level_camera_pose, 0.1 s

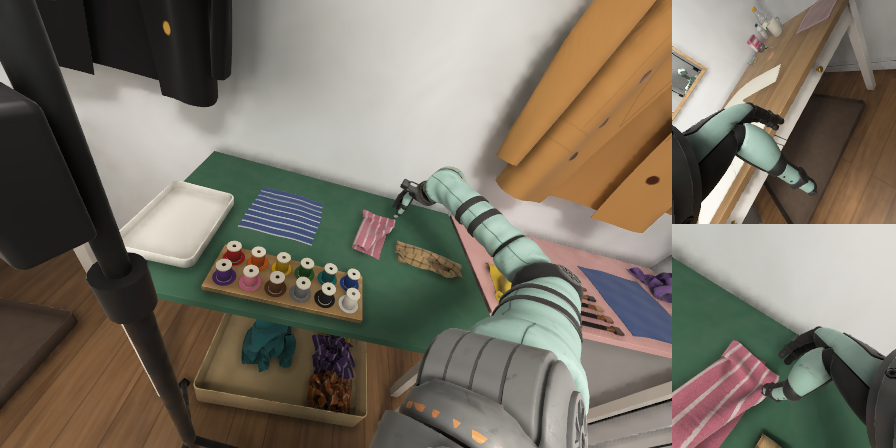R 301 425 632, -24 97 4, 21 1 98, 41, tips 13 12 105, 18 66 105, 4 65 105. L -543 333 33, 0 100 0, 89 0 -45, 81, tips 13 10 103, 18 -89 104, 3 -89 105. Base. Head -55 30. Camera 501, 17 63 76, 97 -26 0
R575606408476597504521501598041t500500500i500500500m500500500 L364583258500600500589500455081t500500500i500500500m500500500 B500500500 E500500

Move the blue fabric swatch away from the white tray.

R575606408481598504521501598041m500501500
